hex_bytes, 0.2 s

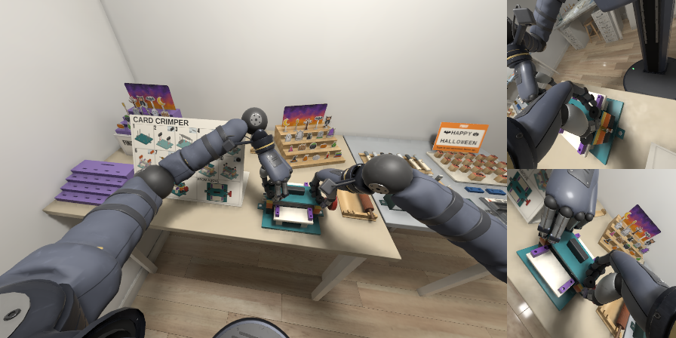R 201 409 321, 0 100 0, -26 0 97, 26, tips 16 26 125, 23 66 125, 6 68 125, -10 42 56, -22 41 51. L 56 409 343, -1 100 0, -63 0 77, 25, tips 15 -26 124, 23 -68 125, 6 -65 124, -10 -43 56, -22 -42 51. Base. Camera 522, 0 67 74, 100 0 0

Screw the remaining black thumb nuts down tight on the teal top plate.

8017ED8078117F731CAB780080080080180E8008008008008017F883E8017EB83A8018038047F7805320B568008008008008008008017DF80680381581C800800800800800800
